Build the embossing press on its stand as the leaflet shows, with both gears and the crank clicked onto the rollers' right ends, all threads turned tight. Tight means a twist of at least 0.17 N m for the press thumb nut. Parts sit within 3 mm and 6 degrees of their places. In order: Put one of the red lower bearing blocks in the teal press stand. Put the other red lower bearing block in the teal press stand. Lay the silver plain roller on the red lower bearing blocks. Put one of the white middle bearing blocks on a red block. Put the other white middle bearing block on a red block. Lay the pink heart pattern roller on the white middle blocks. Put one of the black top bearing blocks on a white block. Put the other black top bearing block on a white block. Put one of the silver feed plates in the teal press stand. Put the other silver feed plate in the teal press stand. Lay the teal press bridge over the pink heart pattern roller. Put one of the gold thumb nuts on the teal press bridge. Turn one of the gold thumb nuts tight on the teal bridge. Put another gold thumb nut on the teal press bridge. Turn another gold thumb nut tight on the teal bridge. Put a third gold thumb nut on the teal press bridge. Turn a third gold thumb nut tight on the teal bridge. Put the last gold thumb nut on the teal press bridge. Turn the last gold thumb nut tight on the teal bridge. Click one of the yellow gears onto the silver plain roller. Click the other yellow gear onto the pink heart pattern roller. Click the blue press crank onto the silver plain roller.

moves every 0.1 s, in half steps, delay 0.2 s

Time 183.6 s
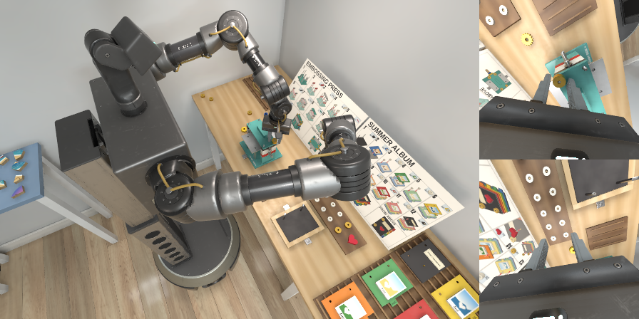C557 R575720369500600500406500466046e557621318 L533721415500600499403500526032e494617450

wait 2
L498486499
L499470502
L502454514500496500500
L504450530500488500508
L504458560500466500500
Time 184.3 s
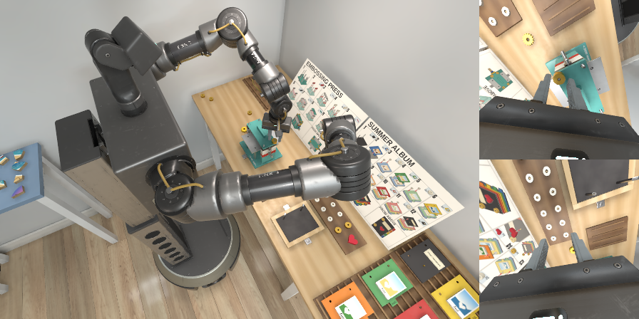C557 R575720369500600500406500466046e557621318 L533716416500600499403500525032e493613451

L504472584500442500500
L499488595500424500500
L496496593500414500500
L490504591499410502500
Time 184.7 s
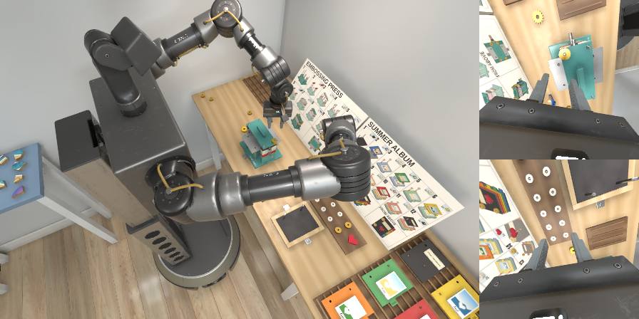C557 R575720369500600500406500466046e557621318 L534709430500600499401500490040e488610462

L486508588500410500500
L481512585500410500500
L480514584502410501500
L474518585500410503500
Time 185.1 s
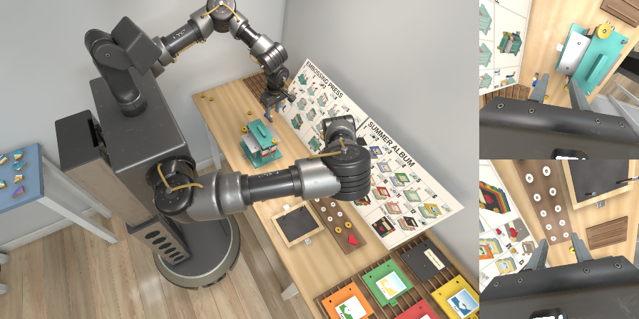C557 R575720369500600500406500466046e557621318 L531711451500600499433500426040e482615477

L472520581500412500500
L469524578500412500500
L466528579500408500500
L464532575500410500500
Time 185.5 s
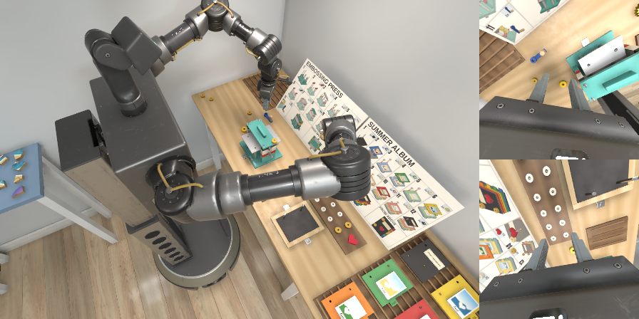C557 R575720369500600500406500466046e557621318 L525716468500600499490499400040e474621490

L461536573502412501500e460532545
L460542567502410501500e456532545
L460546563500410500500
L461554555500414500500
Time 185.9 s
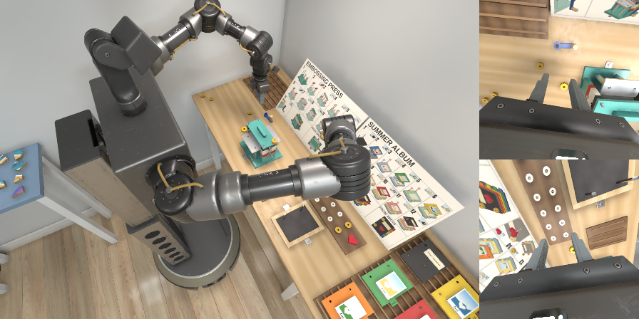C557 R575721369500600500406500466046e557621318 L517724482500600500552499415040e465628500

L465556549500424500500
L470564535500442500500
L478562524500460500500
L486548512500478500500
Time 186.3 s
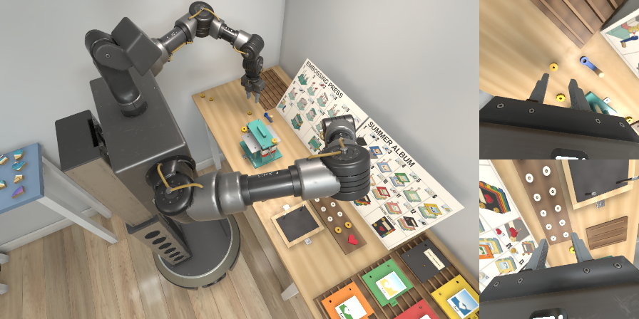C557 R575720369500600500406500466046e557621318 L510734491500600499584499446040e458638506

L495530504
L500514500
L500506500
L500500500
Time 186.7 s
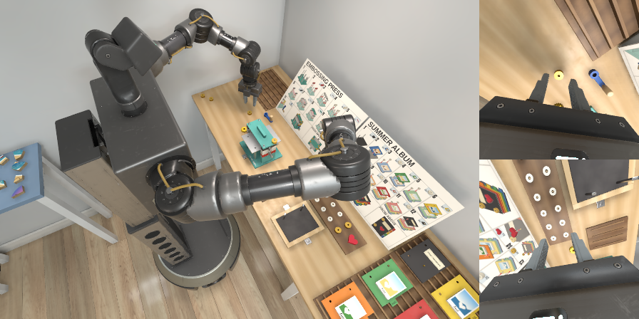C557 R575720369500600500406500466046e557621318 L509742492500600499589499455040e457643507

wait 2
L500508497
L499518492
L496534485
L494546481
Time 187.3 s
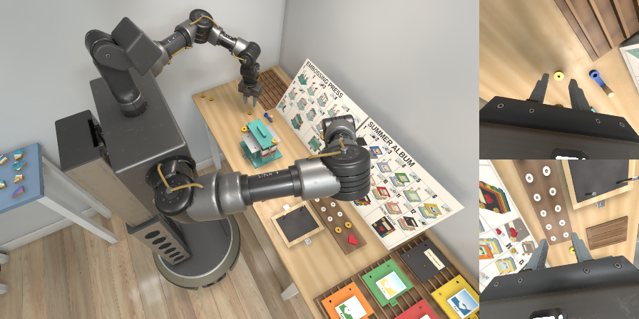C557 R575720369500600500406500466046e557621318 L509743492500600499589499454040e457645507

L495550487
L497544493
L501530498e511514491
L500518500
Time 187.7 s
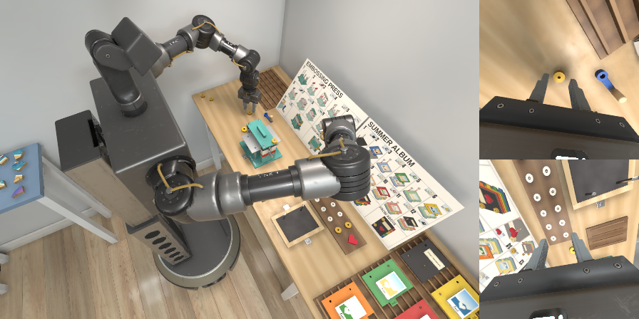C557 R575720369500600500406500466046e557621318 L508752489500600499589499454040e458651505

L500506500
hold
L500500500
L500500500500500500460
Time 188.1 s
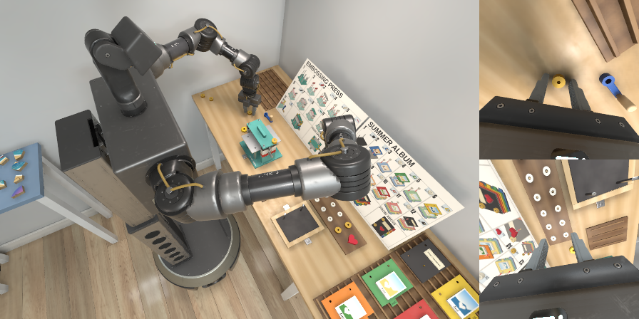C557 R575720369500600500406500466046e557621318 L508755489500600499589499454040e459652505

L500500500
hold
hold
hold
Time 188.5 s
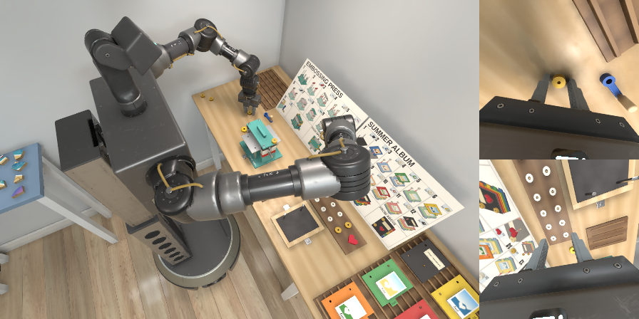C557 R575720369500600500406500466046e557621318 L508755489500600499589499454023e459652504

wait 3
L500484500
L500466500500498500500
L502434494500488500500
L502410484500476500500
